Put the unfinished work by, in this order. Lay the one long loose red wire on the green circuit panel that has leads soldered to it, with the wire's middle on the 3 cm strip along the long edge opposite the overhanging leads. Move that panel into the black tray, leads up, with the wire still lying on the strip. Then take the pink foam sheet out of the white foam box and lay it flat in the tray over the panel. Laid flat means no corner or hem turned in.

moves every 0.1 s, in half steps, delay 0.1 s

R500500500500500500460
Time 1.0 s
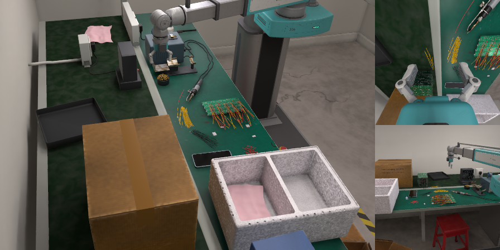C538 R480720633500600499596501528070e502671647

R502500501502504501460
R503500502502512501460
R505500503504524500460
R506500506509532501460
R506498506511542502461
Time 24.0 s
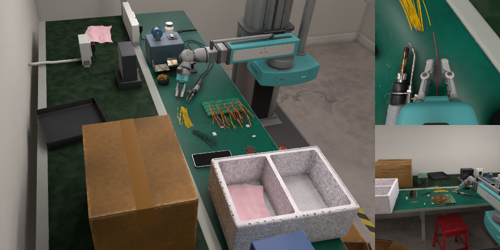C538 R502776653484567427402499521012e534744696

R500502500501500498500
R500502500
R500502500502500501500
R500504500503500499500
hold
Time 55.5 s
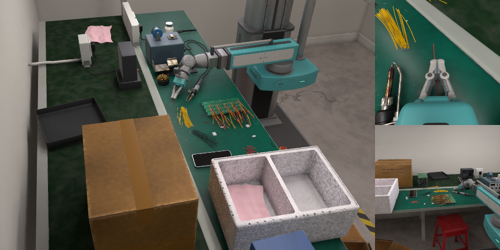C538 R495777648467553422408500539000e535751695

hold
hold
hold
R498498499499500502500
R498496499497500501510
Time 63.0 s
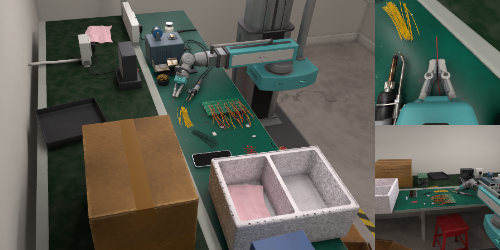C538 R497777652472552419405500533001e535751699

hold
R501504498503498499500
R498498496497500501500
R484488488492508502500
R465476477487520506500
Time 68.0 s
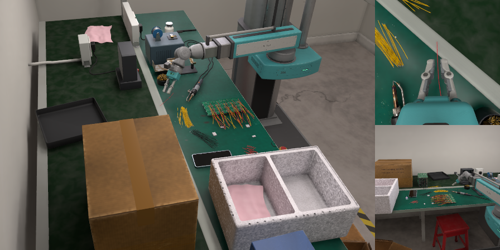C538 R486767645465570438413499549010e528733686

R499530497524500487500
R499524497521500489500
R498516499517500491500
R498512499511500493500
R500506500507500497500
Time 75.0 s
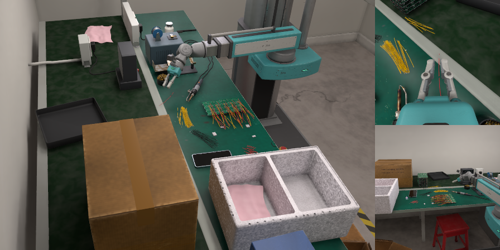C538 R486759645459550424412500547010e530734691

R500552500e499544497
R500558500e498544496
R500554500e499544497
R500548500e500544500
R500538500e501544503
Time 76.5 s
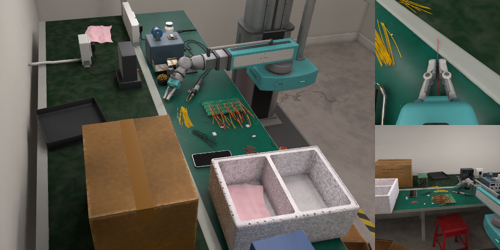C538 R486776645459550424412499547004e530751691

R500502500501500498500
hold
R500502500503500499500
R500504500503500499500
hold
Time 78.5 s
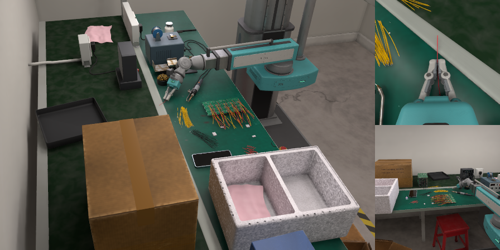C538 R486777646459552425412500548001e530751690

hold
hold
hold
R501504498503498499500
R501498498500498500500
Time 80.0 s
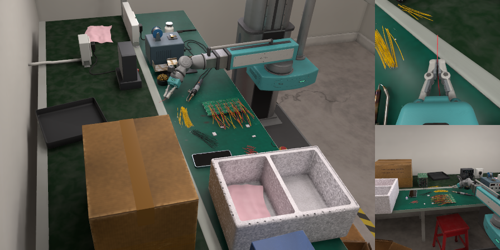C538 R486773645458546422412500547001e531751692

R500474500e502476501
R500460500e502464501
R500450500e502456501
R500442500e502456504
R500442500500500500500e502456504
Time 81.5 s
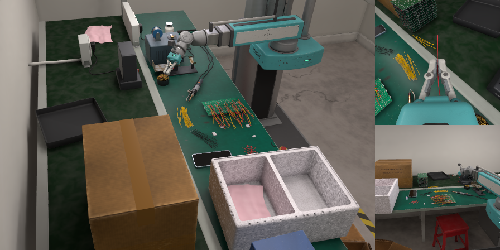C538 R486739645457544421412500547001e531718692

hold
hold
hold
hold
R505502499503496499500
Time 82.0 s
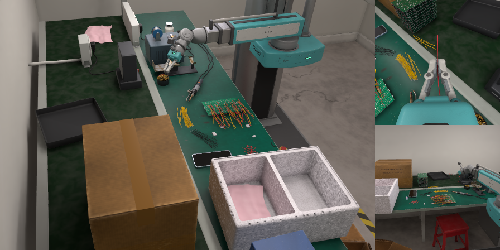C538 R486737645458545421412500547001e531715692

R510506499505490499500
R516510500507482497500
R521512501508478495500
R526516499512472495500
R531518500514468497500
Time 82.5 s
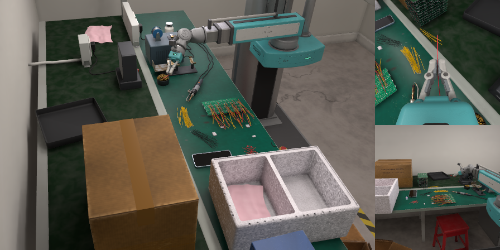C538 R490739645470550419406500534001e529715693

R532520501514464497500
R534520502514464497500
R533518499513464498500
R533518499513464498500
R533518499512466500500
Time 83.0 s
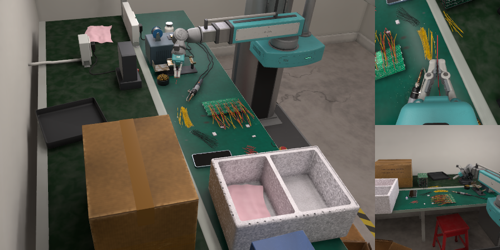C538 R499745645498561421400499502001e525715692

R535516500512466500500
R535516500513464501500
R533514499512464503500
R534514497511464504500
R536512498511464504500
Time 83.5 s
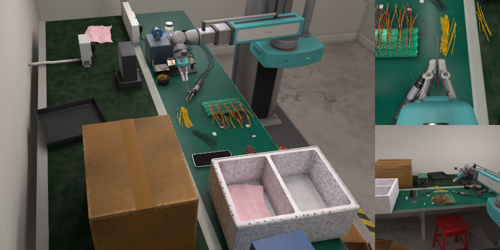C538 R509749645522570432405499469001e522715688

R533512499511464504500
R533512499511464504500
R536512498509464505500
R536512498509466505500
R536512498509466505500
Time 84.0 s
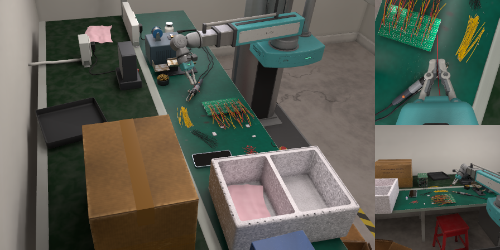C538 R518752644538577449421499439001e523715680

R537510496508464507500
R536508498508464507500
R536508498506464506500
R536508498505464508500
R537508496505464508500
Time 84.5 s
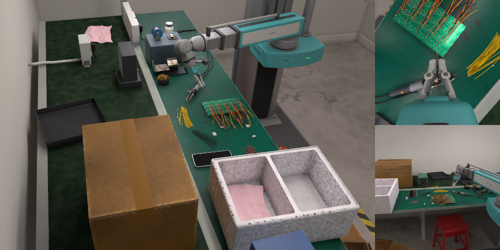C538 R528755644547583469446500416001e527715671

R539508497503464507500
R538508499503462507500
R538506499503462507500
R537504496503464507500
R539504497500464507500
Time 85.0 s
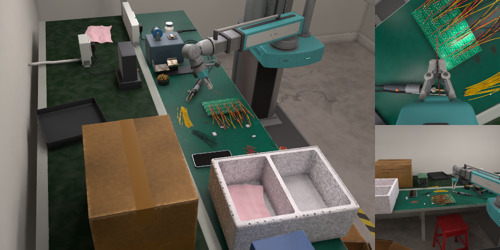C538 R539757643548587489478500402001e535715663

R539504497500464504500
R539504497500464504500
R536502498500464504500
R533500499500468504500
R529502499501474503500
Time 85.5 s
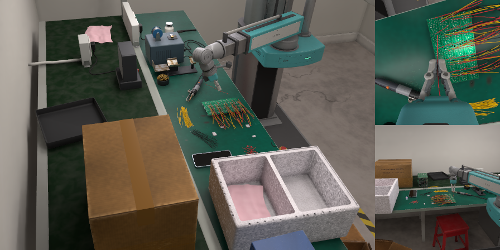C538 R549758642545589505512500401001e546715656

R522502499500482500500
R514500499500486500500
hold
hold
hold
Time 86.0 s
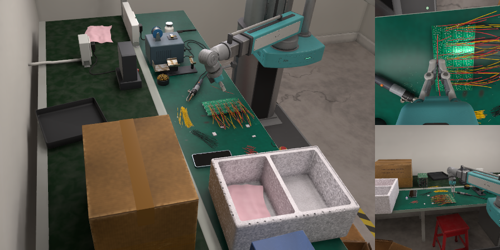C538 R553759642543590512525500403001e552715653

R500504500
R500518500e502518501
R500534500e500534500
R500544500e502542501
R500544500e500544500
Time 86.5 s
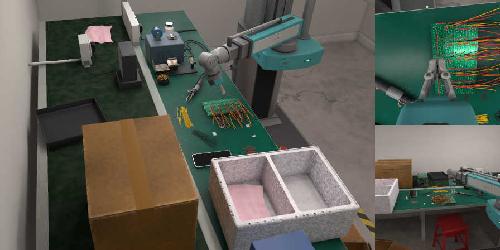C538 R553764642543590511525500403001e552719653

R500534500e500534500
R500516500e500516500
hold
hold
R500500500
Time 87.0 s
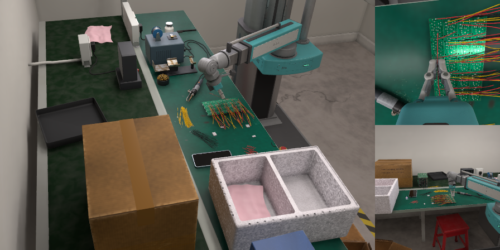C538 R553769642543590511525500403001e552726653

R500506500e500506500
R500510500e500510500
hold
hold
hold
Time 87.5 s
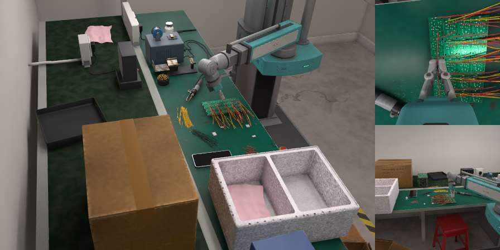C538 R553771642543590511525500403001e552727653

R500500500500500500510
R500500500500500500506
hold
hold
hold
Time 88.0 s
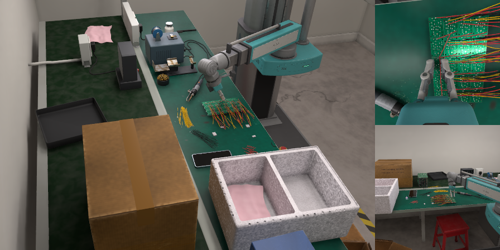C538 R553771642543590511525500403012e552727653

hold
R500496500
R500484500e500484500
R500468500e500468500
R500454500e498460499
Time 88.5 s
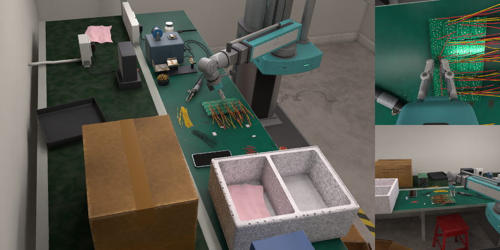C538 R553768642543590511525500403012e552726653

R500450500e498456499
R500456500e502456501
R500470500e502470501
hold
hold
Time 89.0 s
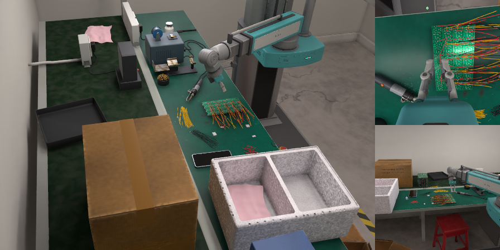C538 R553758642543590511525500403012e552715653

R501502498499504502510
R502502497498510503500
R504502493498516503500
R503502490499522506500
R504504489499528509500
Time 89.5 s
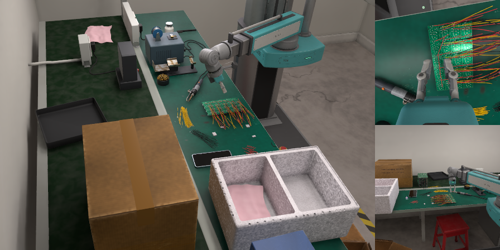C538 R554759641542591507516500401022e552715654

R504506489499532509500
R504508486498534511500
R505506484498534511500
R506504485498534511500
R505504487501534510500
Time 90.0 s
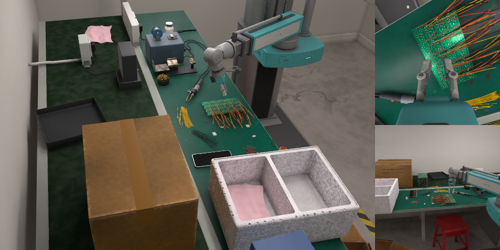C538 R555760637533594494486499401022e557715657

R505506487501536510500
R505506484501536510500
R506504485503534511500
R506504485504534509500
R506504485504534509500
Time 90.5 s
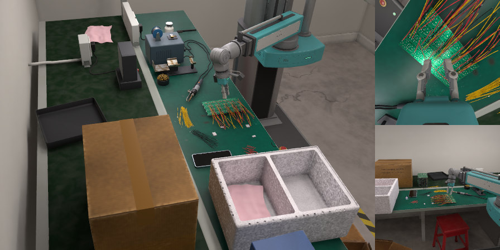C538 R557762633521597487454498411022e564714657

R504504486504534509500
R505502484504534509500
R505502484506534510500
R505502484507534509500
R505502484507534509500
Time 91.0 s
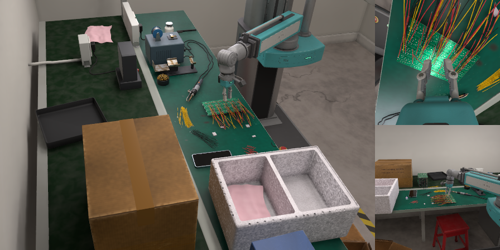C538 R558763629508599487428497430022e570715655

R505500484508534507500
R506500482508534507500
R506500482508536507500
R505502484508534507500
R504502486507530504500
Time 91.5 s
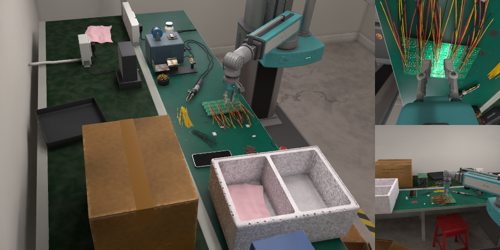C538 R559763624498600493410495457022e575714648

R503500488507524504500
R502500492505518503500
R501500494503512502500
hold
R500500500500502500500
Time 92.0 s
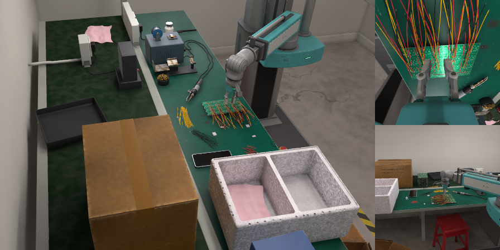C538 R560763622495600498404494474022e577715643

hold
hold
hold
R500510500e498510499
R500526500e498526499
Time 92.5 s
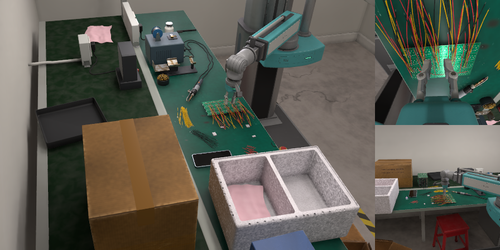C538 R560763622495600498404494474022e577715643

R501540498e498538499
R500542500e498542499
R500534500e498534499
R500518500e498518499
hold
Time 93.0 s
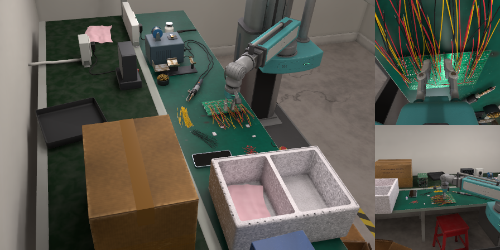C538 R560773622495600498404494474022e577724643

hold
hold
R500500500
R500502500
R500504500
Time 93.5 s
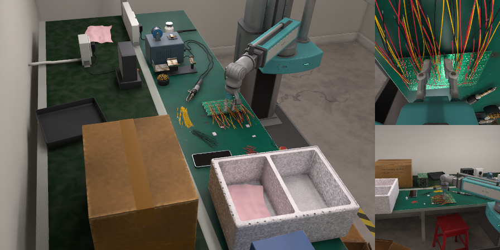C538 R560773622495600498404494474022e577724643

hold
hold
hold
hold
hold
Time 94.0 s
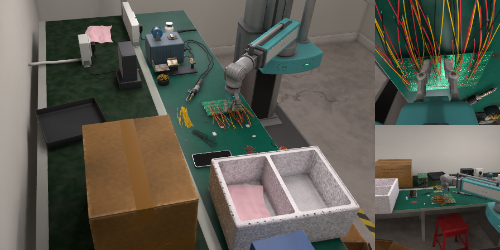C538 R560773622495600498404494474022e577725643

R500502500
hold
hold
hold
R498500499500500500477
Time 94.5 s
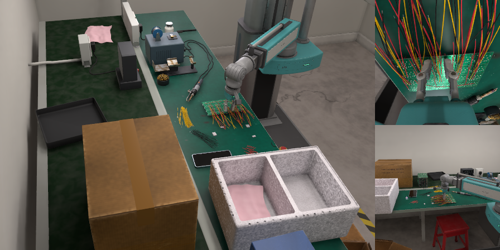C538 R560774622495600498404495474023e577725643

hold
hold
hold
hold
hold
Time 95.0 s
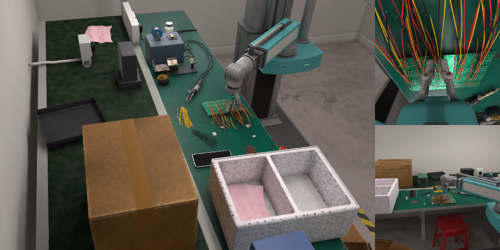C538 R561773622496600498403496474008e577725643

hold
hold
hold
hold
R494496499
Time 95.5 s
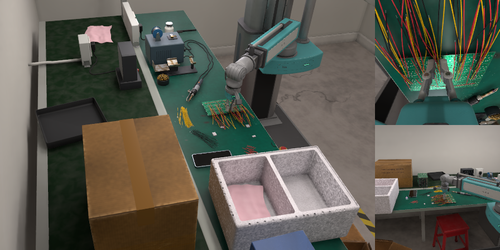C538 R561773622495600498404495474007e577725643

R494484499e497482501
R496468500e498468499
R500460500e501460498
R501466498e501466498
R500480500e501480498
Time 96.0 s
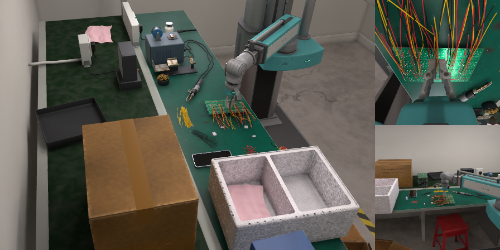C538 R560767622495600498404495474003e577719643

R500494500
hold
hold
hold
R500502500
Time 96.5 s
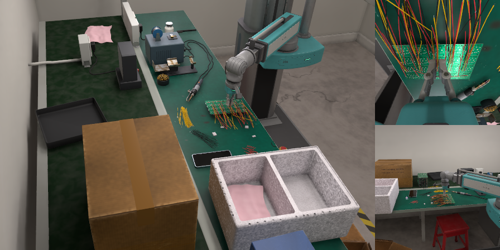C538 R560766622495600498404495474003e577717643

R500512500e500512500
R500522500e500524500
R500524500e500524500
R500514500e500514500
hold
